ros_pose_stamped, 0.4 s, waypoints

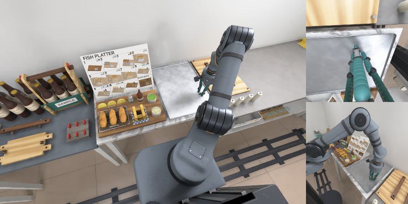R 481 -345 26, 0 0 -100, -76 -65 0, 29. Base. Camera 8 150 800, 53 -15 -84, -27 -96 0
pose: {position: {x: 0.4813, y: -0.3447, z: 0.0256}, orientation: {x: -0.908, y: 0.419, z: 0.000, w: 0.001}}
gripper: {position: 0.0286}
base: {forward: 0.0000, left: 0.0000, turn_left: 0.000}

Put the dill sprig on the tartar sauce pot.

pose: {position: {x: 0.4781, y: -0.3264, z: 0.0446}, orientation: {x: -0.907, y: 0.422, z: 0.002, w: -0.001}}
gripper: {position: 0.0242}
